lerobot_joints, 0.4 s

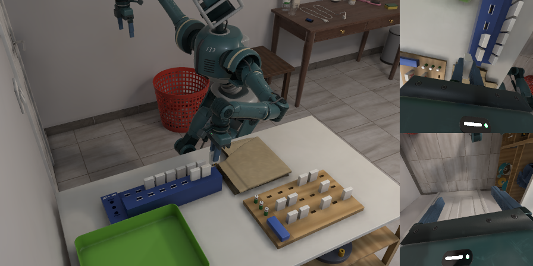R joints -15 135 41 95 -44 101 -148, 381 -293 417, 0 0 -100, 0 100 0, 110. L joints 69 76 -46 81 -98 106 -6, 444 535 225, 12 -2 -99, -14 -99 0, 15. Torso joints 343. Base. Camera 1085 1366 1141, -45 -65 -61, -82 57 0
{"right_j1.pos": -15.5, "right_j2.pos": 135.5, "right_j3.pos": 41.0, "right_j4.pos": 94.8, "right_j5.pos": -44.3, "right_j6.pos": 100.5, "right_j7.pos": -147.7, "right_grip.pos": 100, "left_j1.pos": 69.0, "left_j2.pos": 75.6, "left_j3.pos": -45.7, "left_j4.pos": 80.9, "left_j5.pos": -98.5, "left_j6.pos": 105.6, "left_j7.pos": -6.1, "left_grip.pos": 14, "t1.pos": 343.4, "forward.pos": 0.0, "left.pos": 0.0, "turn_left.pos": 0.0}

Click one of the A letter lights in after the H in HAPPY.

{"right_j1.pos": -15.5, "right_j2.pos": 135.5, "right_j3.pos": 41.0, "right_j4.pos": 94.8, "right_j5.pos": -44.2, "right_j6.pos": 100.6, "right_j7.pos": -147.7, "right_grip.pos": 100, "left_j1.pos": 74.2, "left_j2.pos": 59.9, "left_j3.pos": -49.8, "left_j4.pos": 71.1, "left_j5.pos": -106.6, "left_j6.pos": 105.1, "left_j7.pos": -2.7, "left_grip.pos": 0, "t1.pos": 343.1, "forward.pos": 0.0, "left.pos": 0.0, "turn_left.pos": 0.0}
